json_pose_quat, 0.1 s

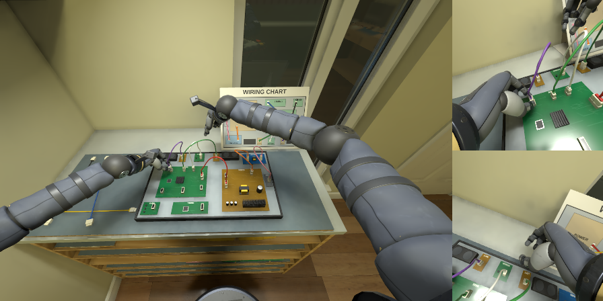R 710 11 165, 4 37 -93, 100 -9 0, 13, tips 16 27 124, 15 66 125, 6 43 74, -10 40 66, -22 39 60. L 604 182 72, 9 -42 -90, -100 0 -10, 1, tips 16 -35 124, 17 -58 127, 6 -45 63, -10 -43 56, -22 -42 51. Base. Camera 130 -9 625, 70 -8 -71, -11 -99 0
{"right": {"position": [0.710, 0.011, 0.165], "rotation": [0.128, -0.724, -0.663, -0.143], "gripper": 0.013, "thumb": [0.016, 0.027, 0.124], "index": [0.015, 0.066, 0.125], "middle": [0.006, 0.043, 0.074], "ring": [-0.010, 0.040, 0.066], "little": [-0.022, 0.039, 0.060]}, "left": {"position": [0.604, 0.182, 0.072], "rotation": [0.118, 0.682, -0.697, 0.186], "gripper": 0.001, "thumb": [0.016, -0.035, 0.124], "index": [0.017, -0.058, 0.127], "middle": [0.006, -0.045, 0.063], "ring": [-0.010, -0.043, 0.056], "little": [-0.022, -0.042, 0.051]}, "base": [0.000, 0.000, 0.000]}

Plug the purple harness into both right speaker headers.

{"right": {"position": [0.711, 0.011, 0.164], "index": [0.016, 0.066, 0.125], "middle": [0.006, 0.044, 0.074], "little": [-0.021, 0.039, 0.060]}, "left": {"position": [0.606, 0.179, 0.069], "rotation": [0.087, 0.698, -0.699, 0.129], "gripper": 0.000, "thumb": [0.016, -0.045, 0.121], "index": [0.018, -0.046, 0.123]}}
